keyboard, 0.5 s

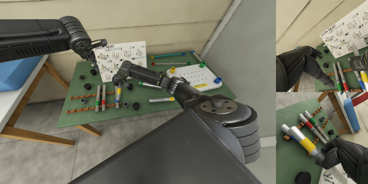R -135 534 433, 14 95 27, -99 15 1, 18, tips 13 24 104, 17 55 105, 3 54 105, -11 53 102, -23 51 92. L -226 309 390, 0 100 0, 49 0 -87, 81, tips 13 10 103, 18 -89 104, 3 -90 105, -11 -90 102, -24 -88 86. Base. Camera 652, 0 82 57, 100 0 0

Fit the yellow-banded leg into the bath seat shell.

R> d105 r32 w51 i15 e9 l7 x15 thumb -1 -1 0 middle 0 0 -1 ring -1 -1 -1
